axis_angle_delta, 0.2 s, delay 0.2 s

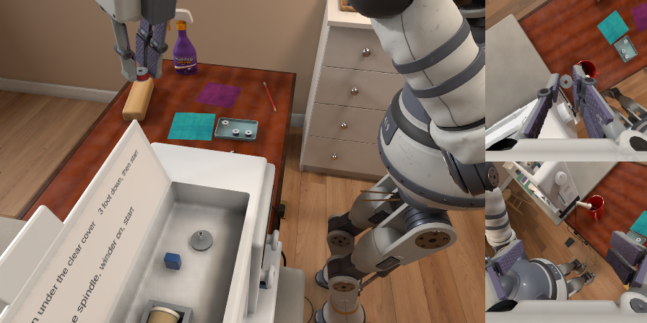R 255 -86 425, 20 71 -67, 70 -59 -41, 120. L 514 232 363, 27 -19 -94, -52 -85 2, 19. Camera 302 613 589, 12 -70 -71, -98 -18 2

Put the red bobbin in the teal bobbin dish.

right position: 0.0 0.0 0.0
left position: 1.2 -3.6 -6.8; rotation: 0.03 0.22 -0.97 3.0; gripper: 1.4
